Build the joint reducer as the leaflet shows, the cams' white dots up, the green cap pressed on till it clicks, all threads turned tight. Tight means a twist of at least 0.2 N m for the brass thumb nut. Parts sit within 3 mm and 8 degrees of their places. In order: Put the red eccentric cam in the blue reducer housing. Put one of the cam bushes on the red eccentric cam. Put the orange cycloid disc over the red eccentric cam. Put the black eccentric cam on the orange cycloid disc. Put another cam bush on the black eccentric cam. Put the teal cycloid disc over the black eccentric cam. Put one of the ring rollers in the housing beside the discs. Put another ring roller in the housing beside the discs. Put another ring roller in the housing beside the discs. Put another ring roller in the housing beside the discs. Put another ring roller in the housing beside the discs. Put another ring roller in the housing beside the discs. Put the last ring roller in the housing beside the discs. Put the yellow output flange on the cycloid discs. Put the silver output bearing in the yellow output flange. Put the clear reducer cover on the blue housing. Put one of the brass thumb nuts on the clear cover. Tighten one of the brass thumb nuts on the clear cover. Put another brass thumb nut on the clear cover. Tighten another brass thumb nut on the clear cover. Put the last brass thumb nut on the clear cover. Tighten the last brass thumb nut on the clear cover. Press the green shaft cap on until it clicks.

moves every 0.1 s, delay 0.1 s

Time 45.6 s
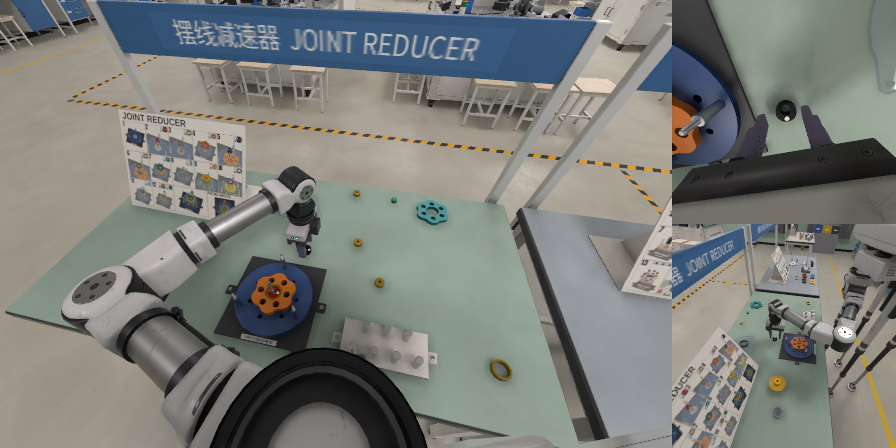C548 R479653358500600500520500598047e420593290 E491549

R500507500
R500503500500499500500
R500500500
R500499500500500500460
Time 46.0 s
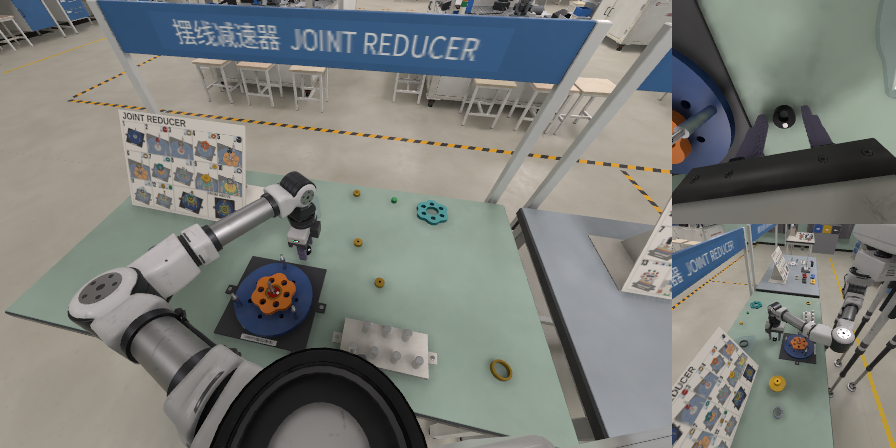C548 R479657359500600500519500598047e420594290 E491549

R500500500500500500460
R500500500500500500460
hold
R500500500500500500460
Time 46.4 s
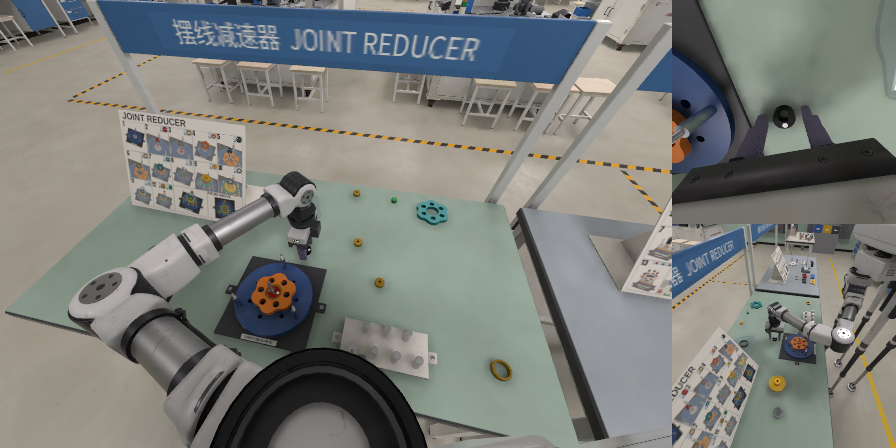C548 R479656359500600500519500598043e420594290 E491549

R500500500500500500470
hold
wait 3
R500491497500493500500
R501482493500486500500
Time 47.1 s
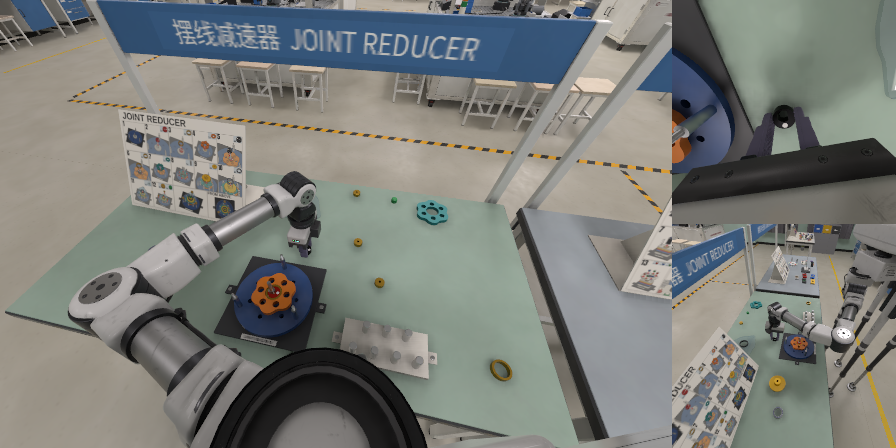C548 R479656358500600500519500598028e420594290 E491549

R501480488500477500500
R501484485500471499500e495501490
R499486483500467499500e495503488
R499487483500466500500e495502489
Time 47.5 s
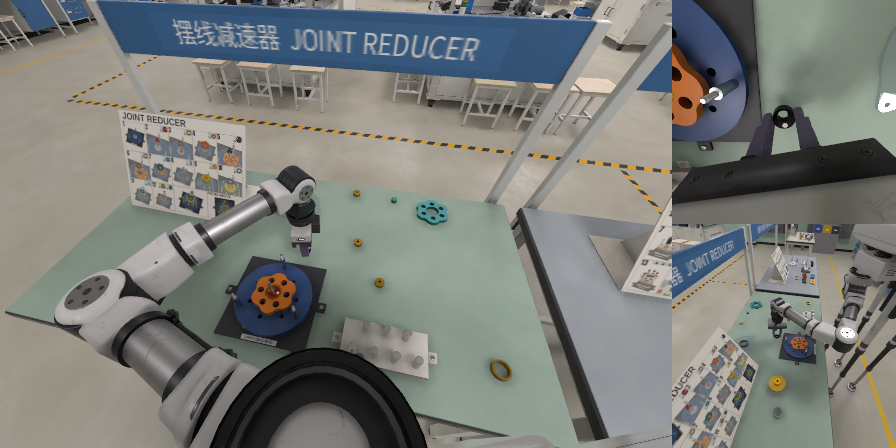C548 R479649353500600500483500599028e418593286 E491549

R499487484500466500500
R499488485500467500500
R497487485499466500500
R497488485500466500500
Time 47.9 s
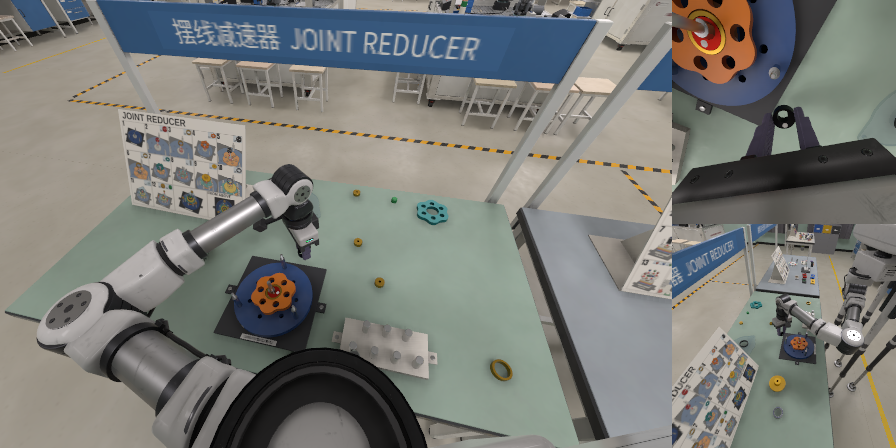C548 R478643347500600500438500579028e416593281 E491549

R496488485500466500500e493484488
R496490485500466500500e493480488
R495491486500466500500e494490487
R494493486500466499500e495499485
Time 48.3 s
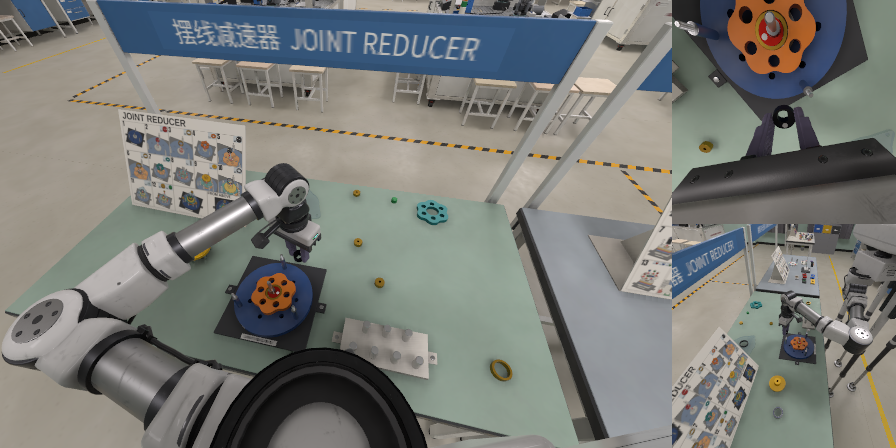C548 R477638340500600501408499539028e413587276 E491549

R493494486500466499500
R493494487500467500500
R493494487500467500500
R492494488500466500500
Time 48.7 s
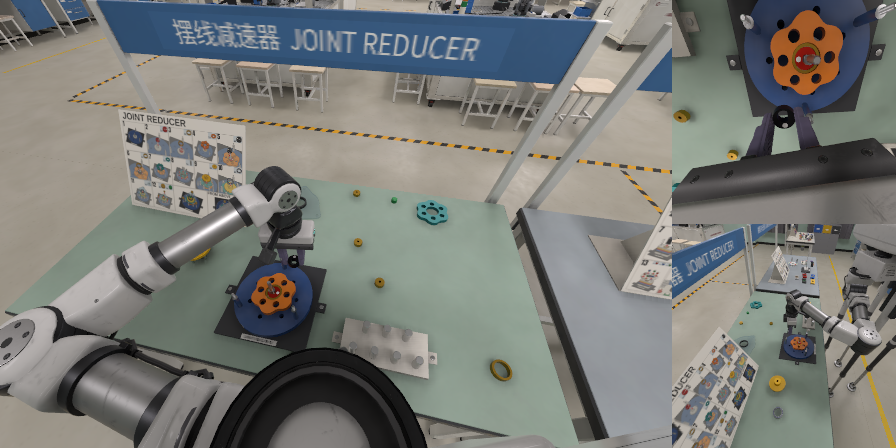C548 R474636335500600501400500497028e412587271 E491549

R491494488499466500500
R491494488499466500500e495482484
R490494488500466500500e495480481
R489494488500466500500e497487482
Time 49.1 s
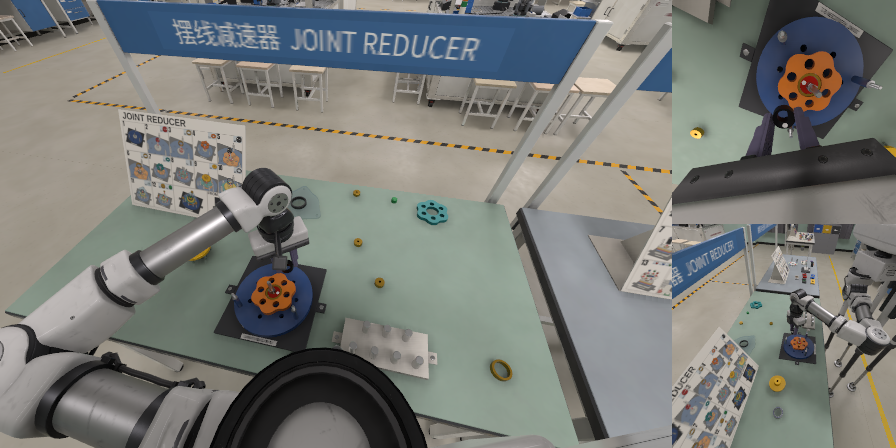C548 R470633330500600500417500445028e409581263 E491549

R489496489500467500500
R488498490500467500500
R488499490500468500500
R488500490500469500500
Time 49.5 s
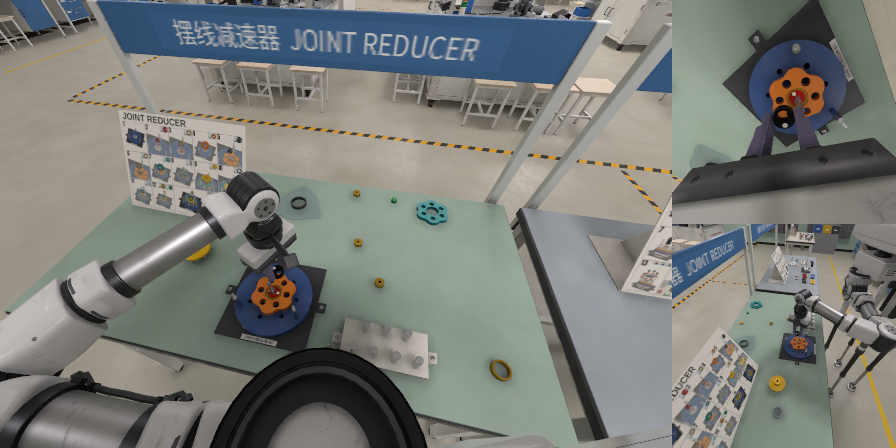C548 R466632325500600500452500412028e408580255 E491549

R489503492500473500500
R491506494500478500500
R495505496500487500500
hold
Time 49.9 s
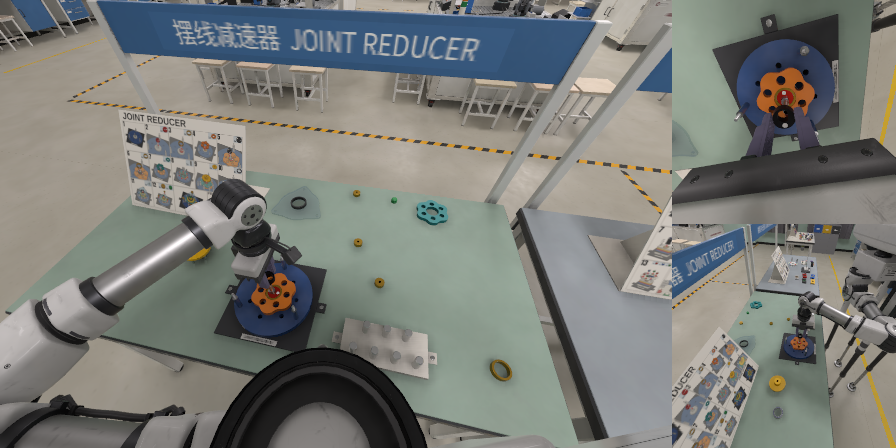C548 R462633322500600500487500401028e408580249 E491549

hold
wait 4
R499501500
R498504501
R498512501
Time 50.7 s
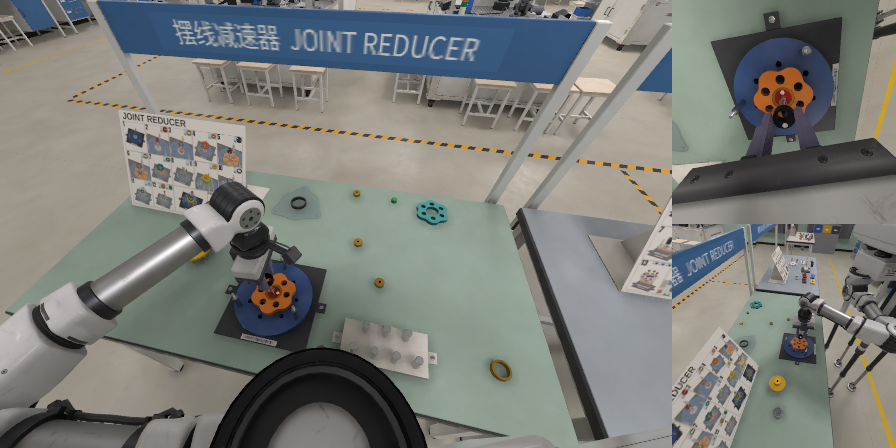C548 R461634322500600500488500401028e408580249 E491549

R499520500
R500521499e501514499
R500517500
R500510500
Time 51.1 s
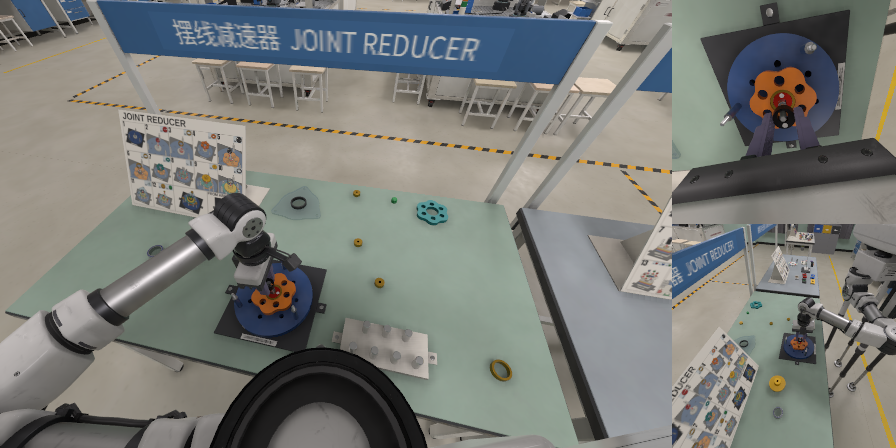C548 R461640322500600500488500401028e408584249 E491549

hold
hold
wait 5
R500501500
R500503500
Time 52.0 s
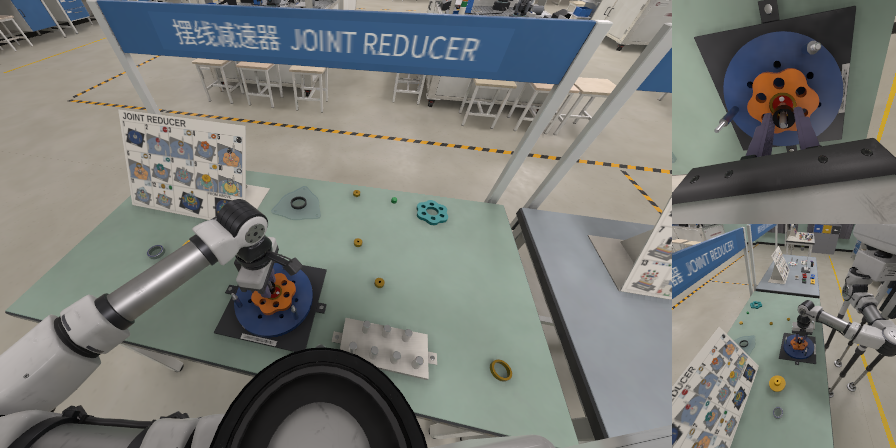C548 R461643322500600500488500401028e408586248 E491549

R501505500
R500505500
R500505500
R500505500
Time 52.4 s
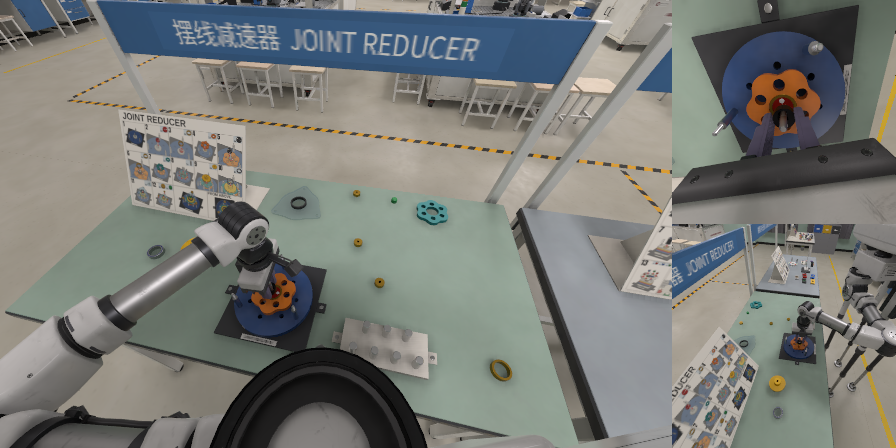C548 R461645322500600500488500401028e408587248 E491549

R500506500
R500505500
hold
hold
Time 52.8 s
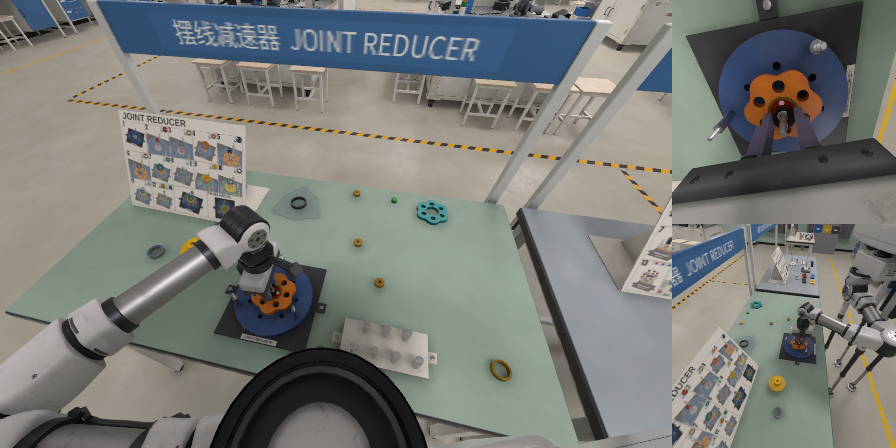C548 R461646322500600500488500401028e408587248 E491549

R500500500
hold
hold
hold
R500500500500500500510
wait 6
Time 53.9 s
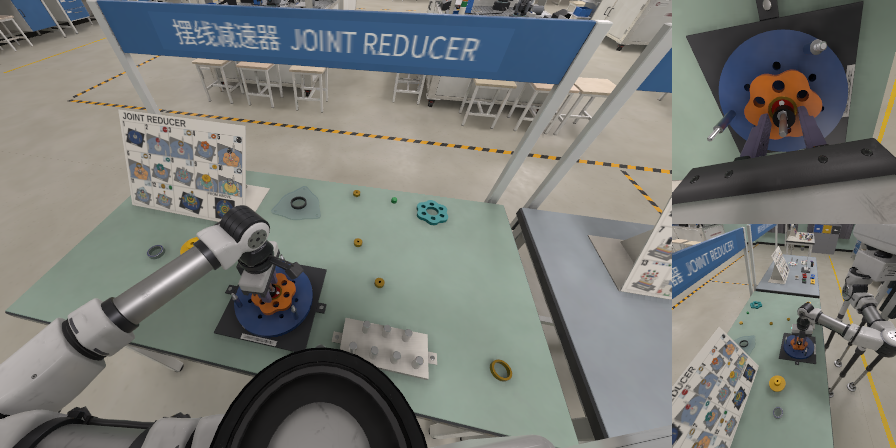C548 R461646322500600500488500401038e408587248 E491549

hold
hold
hold
R501500500
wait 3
R502492500500501499500
R506484500499504500500
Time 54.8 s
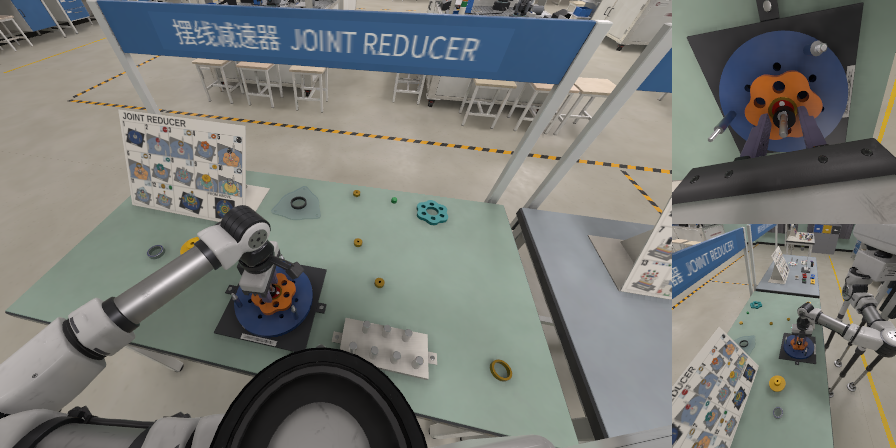C548 R461646322500600500488500401038e408587249 E491549

R517484500499511500500
R530489500500519500518
R543492500500527500500
R551494499500533500500
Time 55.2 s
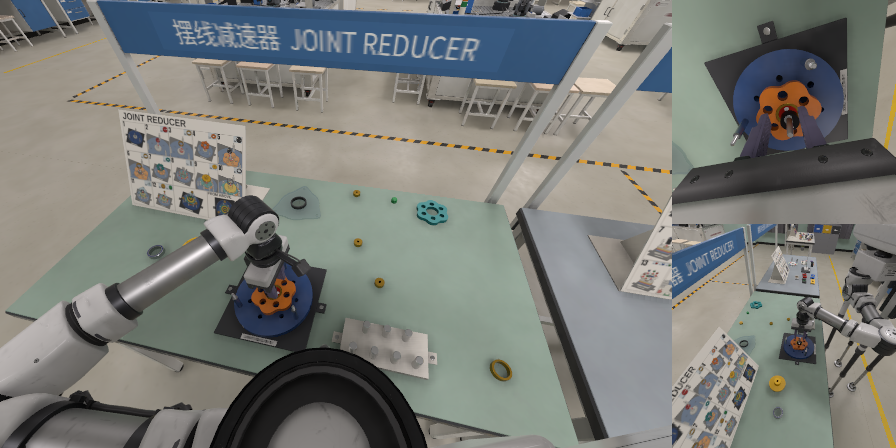C548 R470640322500600500468500405038e409583259 E491549

R554498497500535500500
R553502496500535500500e514504552
R553504494500535499500
R553505493500535499500
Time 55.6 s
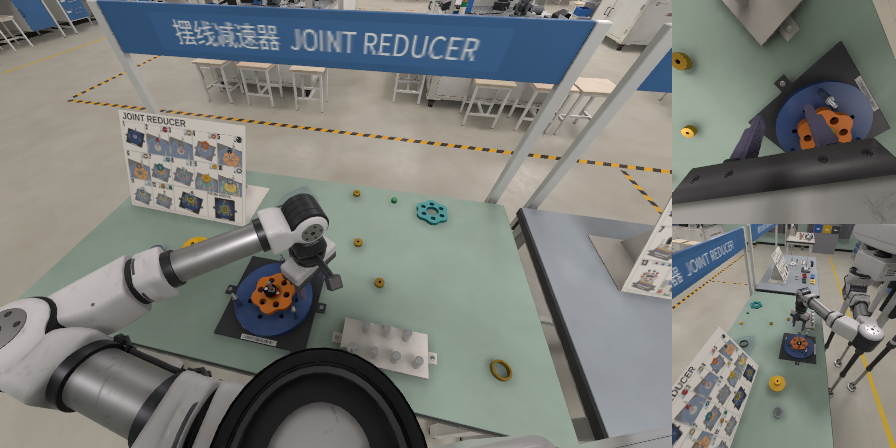C548 R493639321499600500426500433056e414584281 E491549

R552505491500535500500
R551505489500535500500
R550504488500535500500
R550504487500535500500e542504550
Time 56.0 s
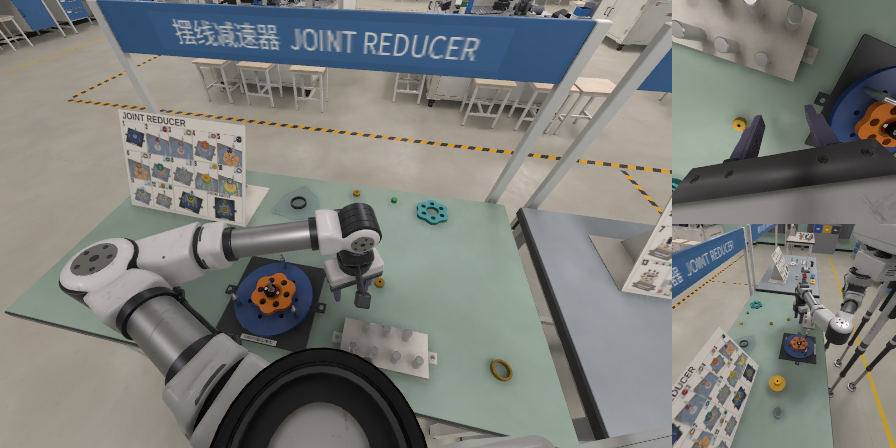C548 R514641317500600500402500478056e428583304 E491549

R550505485499535500500e545506547
R549505483499535499500
R549505482500535499500
R549505481500535499500
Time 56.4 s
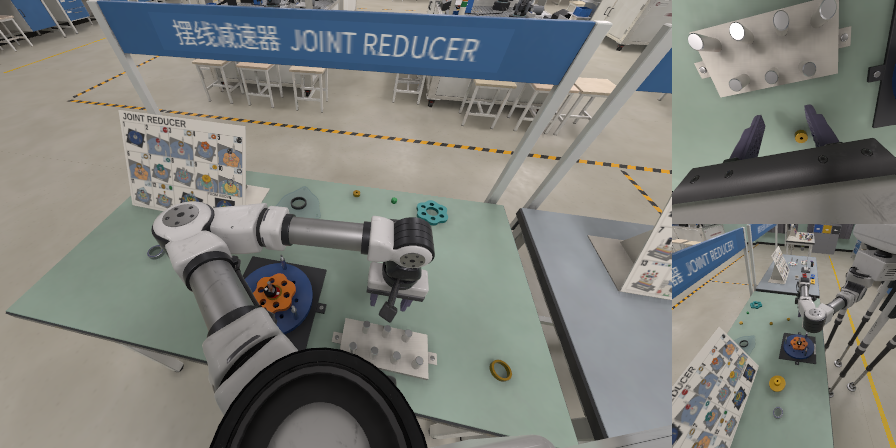C548 R535644310499600500404500529056e449586323 E491549

R548504479500535500500
R547504477500535500500
R547505476500535499500
R546505474500535499500e561505515
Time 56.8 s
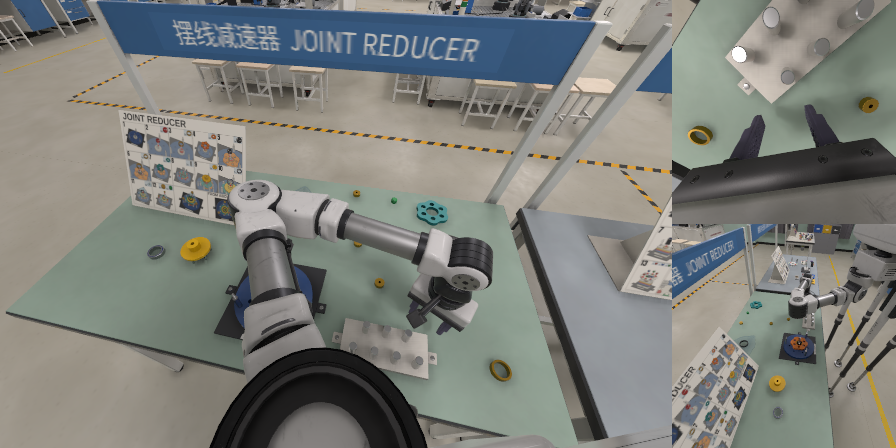C548 R555646301499600500432499573056e475586335 E491549

R545504472500535499500e562505510
R545504471500535500500
R545504470500535500500
R543505470500533500500
